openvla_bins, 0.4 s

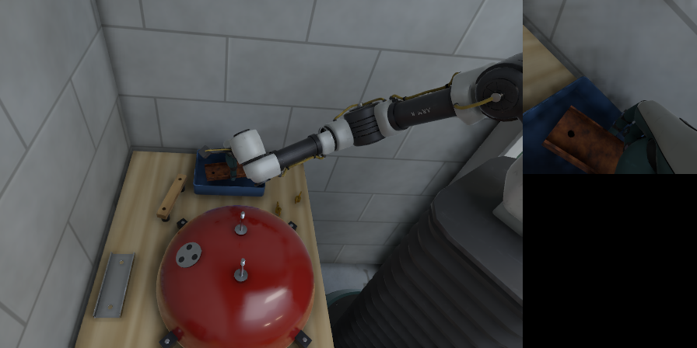R -93 -19 1035, -10 65 75, -23 -75 62, 35, tips 15 12 125, 15 79 125, 6 45 63, -10 42 56, -22 42 51. Base. Camera 808, 11 -66 -74

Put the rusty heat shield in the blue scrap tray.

126 138 139 127 129 128 52 128 128 128 128 128 128 128 128 128 128 128 128 128 128 128 128 128 128
